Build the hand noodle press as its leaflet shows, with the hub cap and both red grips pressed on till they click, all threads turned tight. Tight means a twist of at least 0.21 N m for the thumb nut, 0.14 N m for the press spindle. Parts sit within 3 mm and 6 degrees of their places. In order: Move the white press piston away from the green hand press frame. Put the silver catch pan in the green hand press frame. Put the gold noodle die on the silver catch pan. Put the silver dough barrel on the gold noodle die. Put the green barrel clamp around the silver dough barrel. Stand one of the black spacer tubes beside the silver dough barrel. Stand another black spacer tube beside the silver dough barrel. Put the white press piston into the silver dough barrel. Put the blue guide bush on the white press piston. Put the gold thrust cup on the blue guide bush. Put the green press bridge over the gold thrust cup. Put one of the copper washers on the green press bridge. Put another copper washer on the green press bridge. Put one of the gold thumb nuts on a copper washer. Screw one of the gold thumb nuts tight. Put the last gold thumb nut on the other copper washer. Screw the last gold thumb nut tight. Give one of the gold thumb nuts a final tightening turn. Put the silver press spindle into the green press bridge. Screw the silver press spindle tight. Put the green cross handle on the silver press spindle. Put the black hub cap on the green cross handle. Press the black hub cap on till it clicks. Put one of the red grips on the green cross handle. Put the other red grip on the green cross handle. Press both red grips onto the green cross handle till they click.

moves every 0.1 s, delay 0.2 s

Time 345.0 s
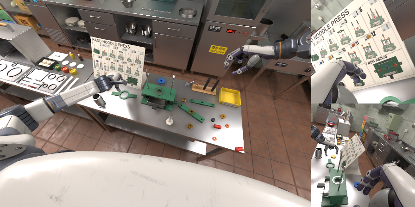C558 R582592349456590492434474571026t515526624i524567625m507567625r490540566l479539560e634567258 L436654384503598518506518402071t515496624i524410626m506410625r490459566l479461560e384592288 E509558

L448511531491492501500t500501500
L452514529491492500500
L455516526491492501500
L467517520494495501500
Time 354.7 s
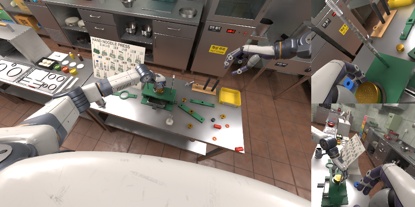C558 R582592349456590492434474571026t515526624i524567625m507567625r490540566l479539560e634567258 L507657374499600501426500433048t515486624i524423626m506422626r490457556l478458551e421599312 E509558

L500504500
L500503500
L500503500
hold
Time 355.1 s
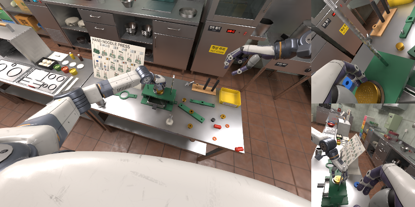C558 R582592349456590492434474571026t515526624i524567625m507567625r490540566l479539560e634567258 L507659374500600502426501433048t515486624i524423626m506422626r490457556l478458551e421600311 E509558

L500499500
hold
hold
hold
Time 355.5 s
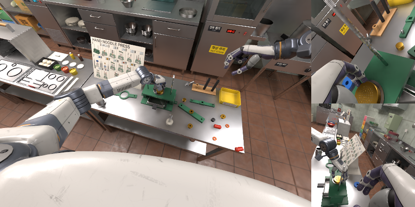C558 R582592349456590492434474571026t515526624i524567625m507567625r490540566l479539560e634567258 L507659374500600502426501433048t515486624i524423626m506423626r490457556l478458551e421600311 E509558

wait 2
L500500499t500487498i500506499m500507498
Lt500498500i500501500m500501500
Lt500502500i500498500m500498500
Lt500503500i500496500m500496500
Lt500507500i500491500m500492500r500501502l500501501
Lt500508500i500491500m500491500r500503503
